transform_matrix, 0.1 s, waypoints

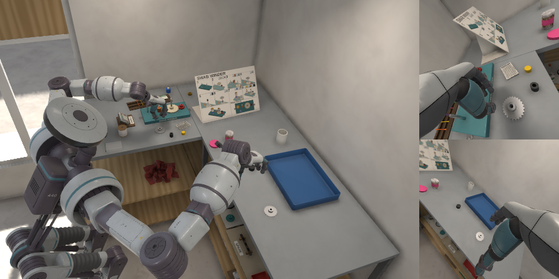R 661 -496 315, 0 0 -100, 100 0 0, 119, tips 21 -14 152, 30 130 154, 6 130 155. L 738 344 79, 1 1 -100, -100 -7 -1, 26, tips 22 -35 153, 34 -81 154, 9 -82 154. Base. Camera -129 -1147 1387, 49 57 -66, 78 -63 4
right matrix: 0.000 1.000 0.000 0.661 1.000 0.000 -0.001 -0.496 -0.001 0.000 -1.000 0.315; gripper: 0.119; thumb: 0.021 -0.014 0.152; index: 0.030 0.130 0.154; middle: 0.006 0.130 0.155
left matrix: 0.075 -0.997 0.006 0.738 -0.997 -0.075 0.008 0.344 -0.007 -0.007 -1.000 0.079; gripper: 0.026; thumb: 0.022 -0.035 0.153; index: 0.034 -0.081 0.154; middle: 0.009 -0.082 0.154
base: 0.000 0.000 0.000

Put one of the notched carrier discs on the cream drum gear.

right matrix: 0.000 1.000 0.000 0.661 1.000 0.000 0.000 -0.496 0.000 0.000 -1.000 0.315
left matrix: 0.089 -0.996 0.010 0.717 -0.996 -0.089 0.016 0.306 -0.015 -0.011 -1.000 0.054; thumb: 0.021 -0.035 0.153; middle: 0.009 -0.081 0.154
